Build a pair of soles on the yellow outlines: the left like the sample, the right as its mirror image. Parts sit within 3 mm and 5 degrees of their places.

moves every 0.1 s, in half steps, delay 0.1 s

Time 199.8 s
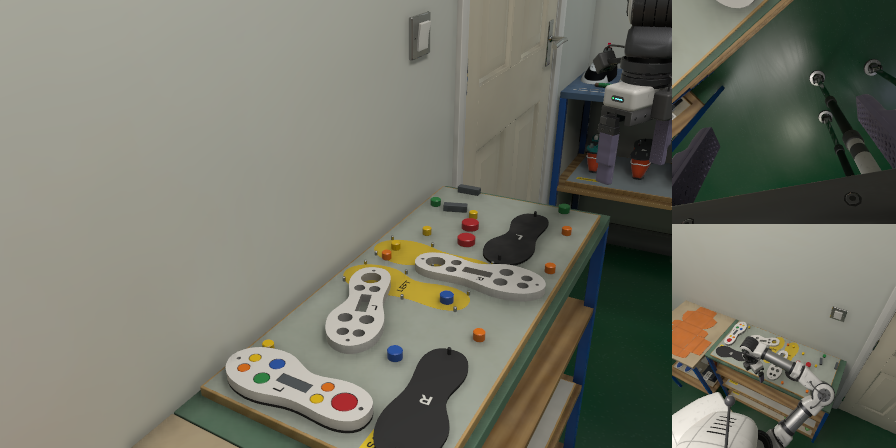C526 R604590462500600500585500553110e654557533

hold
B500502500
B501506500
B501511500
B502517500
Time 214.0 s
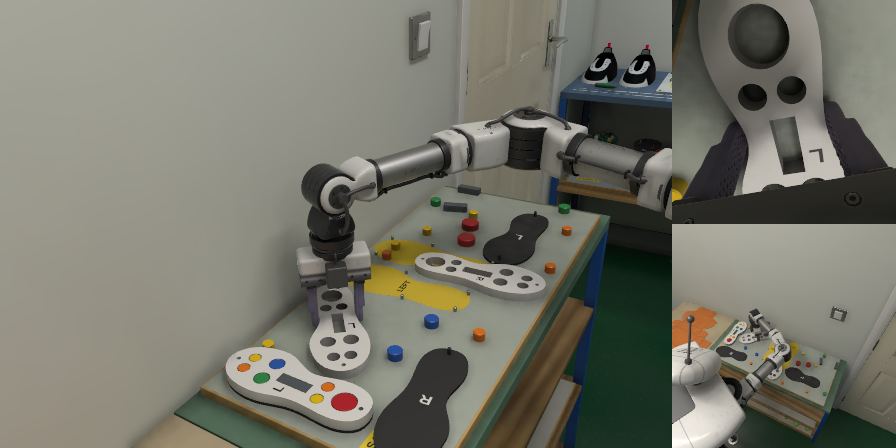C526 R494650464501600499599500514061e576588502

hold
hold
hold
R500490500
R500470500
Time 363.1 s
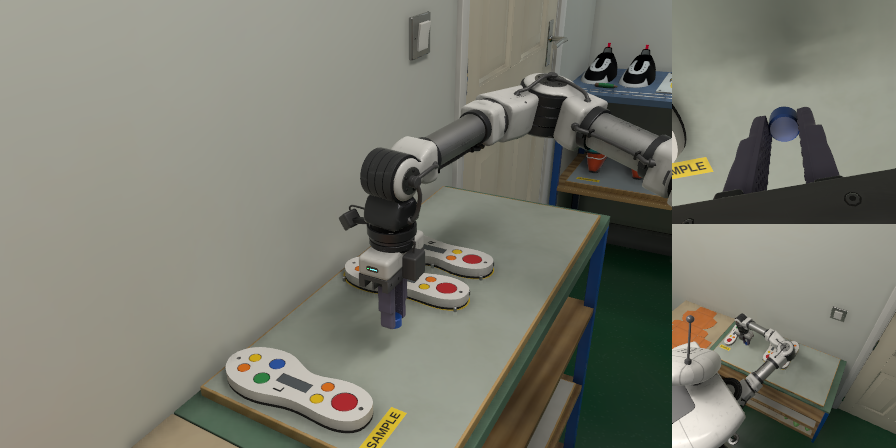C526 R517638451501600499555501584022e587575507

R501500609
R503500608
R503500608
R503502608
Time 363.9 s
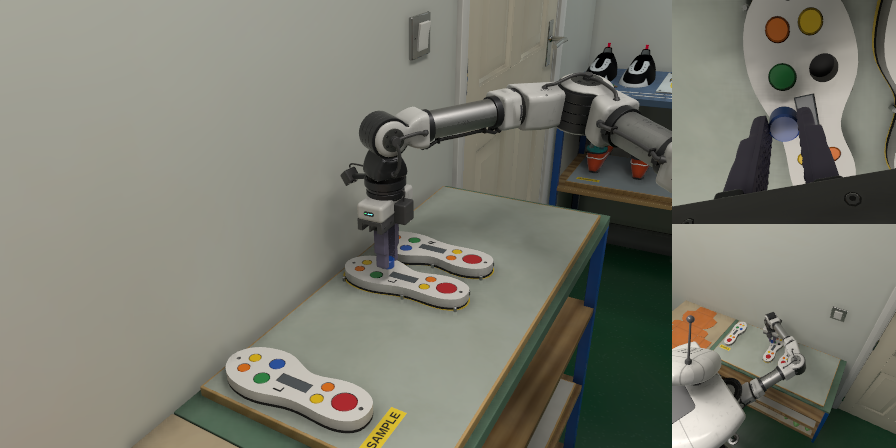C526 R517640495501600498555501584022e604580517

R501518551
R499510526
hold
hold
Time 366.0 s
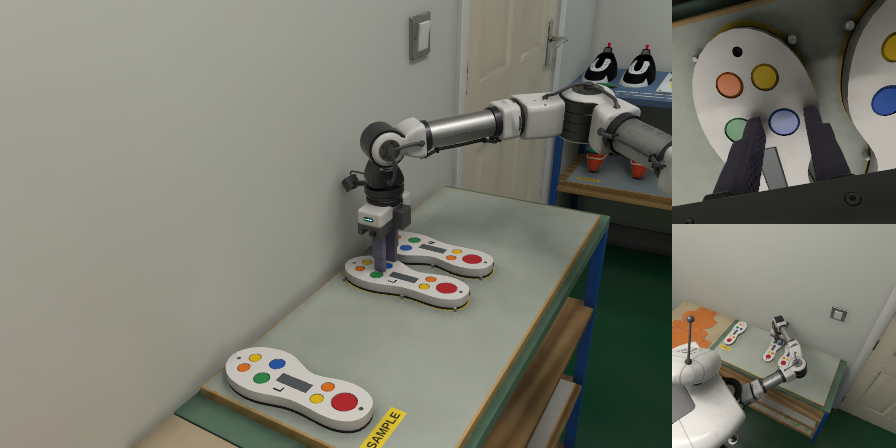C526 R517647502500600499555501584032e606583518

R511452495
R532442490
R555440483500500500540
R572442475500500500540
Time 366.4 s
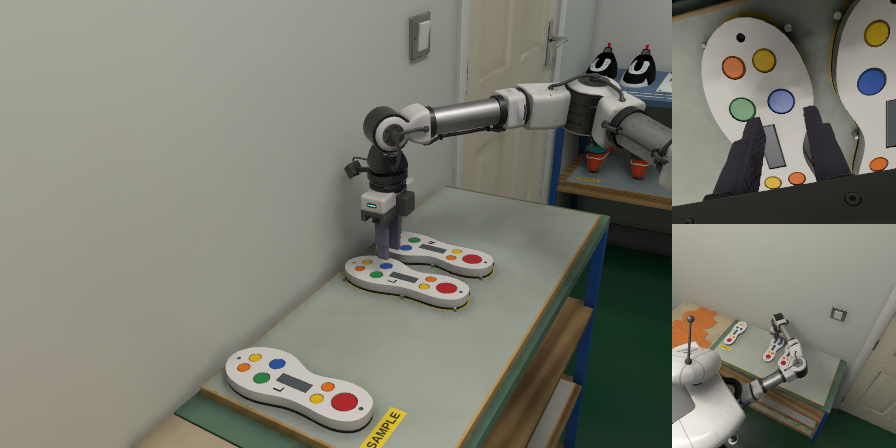C526 R521637500500600499555501584032e611577519

R583442471500500500540
R588442472500500500540
R588442472499500498540
R586442471499500498540
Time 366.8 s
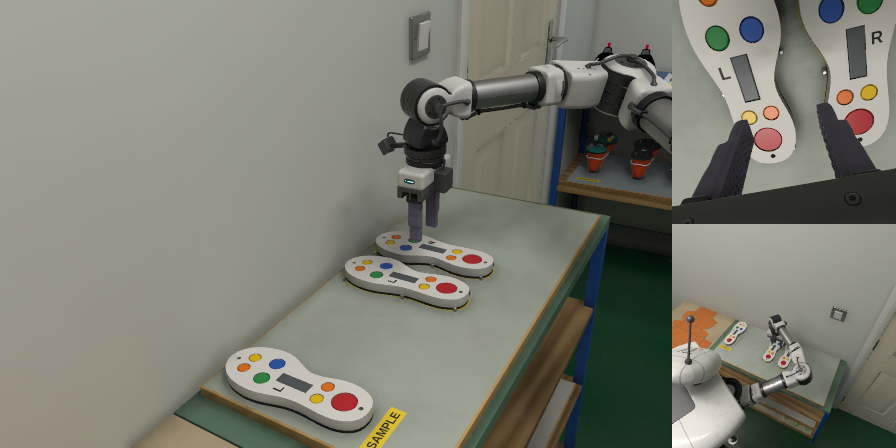C526 R538625495499600499555501584066e627570520

R573450474499500498537
R556464480
R535478488
hold
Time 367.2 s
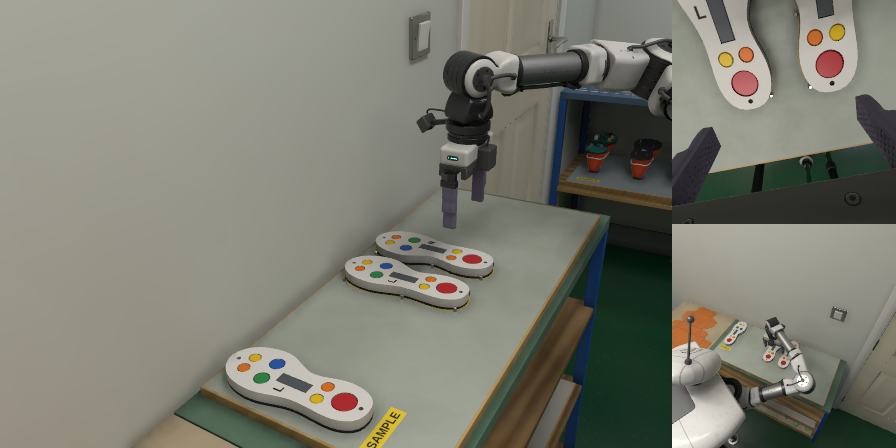C526 R552616490500600499555501584110e638566519

hold
hold
R500500500
hold
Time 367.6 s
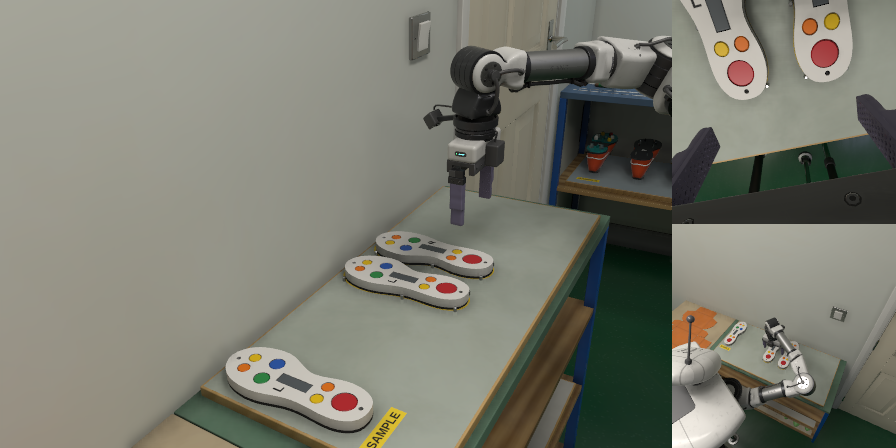C526 R553615490500600499555501584110e638566519

hold
hold
hold
hold
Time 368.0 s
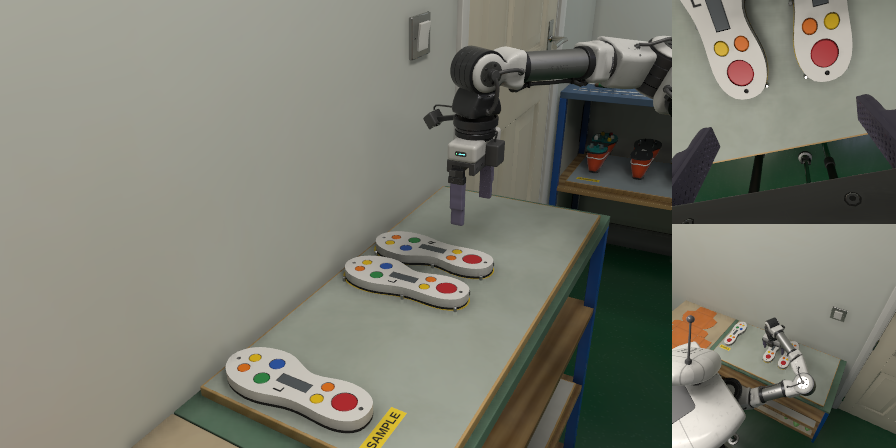C526 R553615490500600499555501584110e638566519

hold
hold
hold
hold
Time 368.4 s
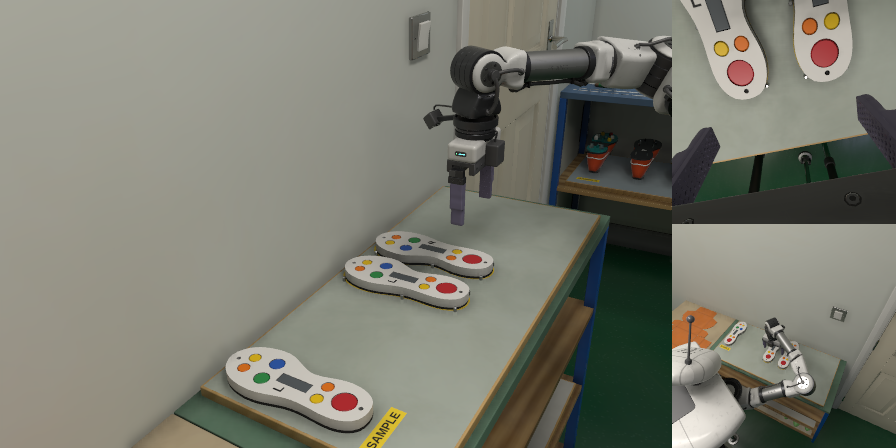C526 R553615490500600499555501584110e638566519

done
